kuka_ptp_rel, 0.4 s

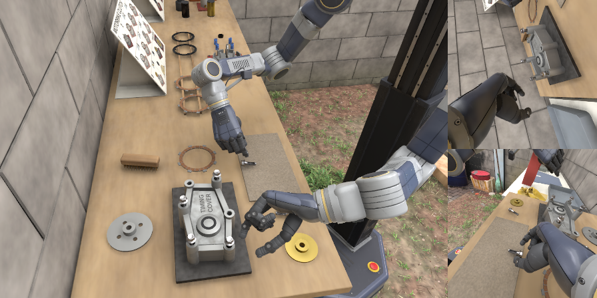R joints 59 31 -63 87 72 -93 -39, 401 -155 67, -37 22 -90, 51 86 1, 17, tips 15 24 125, 15 69 126, 6 44 74, -10 40 66, -22 39 60. L joints -8 24 19 93 40 -71 -116, 613 146 171, 83 5 -55, -7 100 -1, 18, tips 15 -24 125, 15 -70 126, 6 -43 74, -10 -40 66, -21 -39 59. Torso joints 673. Base. Camera 850 390 718, -42 -60 -68, -83 56 1

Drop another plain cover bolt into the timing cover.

R: PTP_REL {A1 -0.06, A2 -1.67, A3 -0.94, A4 -2.17, A5 -1.10, A6 1.01, A7 -2.16}
R: GRIP(17.6)
L: GRIP(18.0)
